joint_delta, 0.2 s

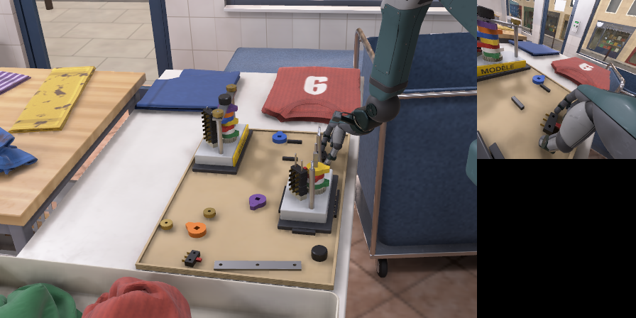R joints 84 50 122 -35 38, 148 -516 23, 39 -17 -91, -40 -92 0, 33, tips 16 13 124, 15 79 126, 7 43 74. Torso joints 695. Base. Camera 932 547 805, -38 -77 -52, -88 48 -5

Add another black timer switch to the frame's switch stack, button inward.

R499500496508488493t500505500i500496500m500500497 B500500500
